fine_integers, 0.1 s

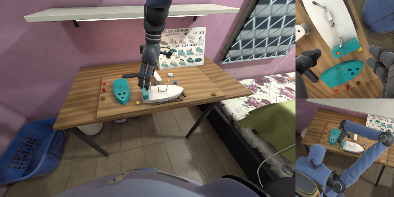R 549 16 168, 0 9 -100, -96 28 3, 104, tips 0 -64 177, 15 62 178, -15 62 178. Base. Head 3 48. Camera 134 0 479, 67 3 -74, 5 -100 0
54939,1558,16843,-18536,24713,1084,10384,0,-6423,17667,1517,6220,17808,-1517,6202,17810,0,0,0,455,8366

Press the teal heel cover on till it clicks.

54877,-97,16817,-12763,28051,2171,10434,0,-6447,17664,1517,6174,17804,-1517,6206,17806,-3,-9,-1,455,8356
